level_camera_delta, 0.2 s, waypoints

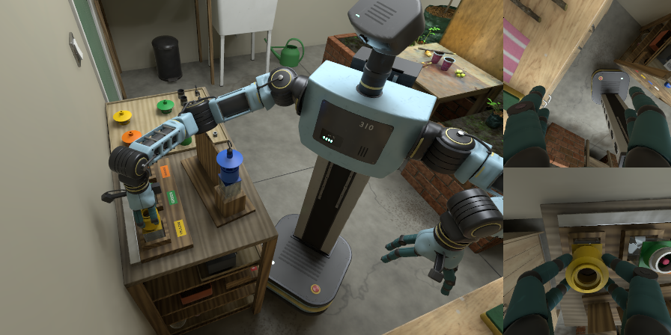R -259 748 484, 0 100 0, -33 0 94, 38, tips 19 -27 130, 19 27 131, -19 27 131, -19 -27 131. L 413 640 295, 0 100 0, -84 0 54, 112, tips 19 66 131, 19 -66 131, -19 -66 131, -19 66 131. Base. Camera 1708, 4 74 68, 100 -5 0

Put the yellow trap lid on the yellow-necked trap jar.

R500502500500574500485t500514496i502478493m502478493r502522493 L500500500 B500500500
